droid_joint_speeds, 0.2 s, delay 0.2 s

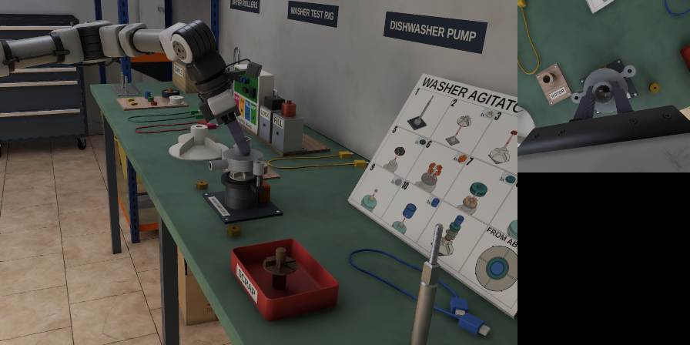R joints -38 96 84 96 106 81 -59, 857 -99 136, 44 0 -90, -2 -100 0, 31. Torso joints 600. Camera 719 -1073 448, 16 92 -35, 99 -16 4

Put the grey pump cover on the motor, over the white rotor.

[-0.01, -0.07, 0.08, 0.04, 0.09, -0.07, -0.04, 1.00, 0.000]
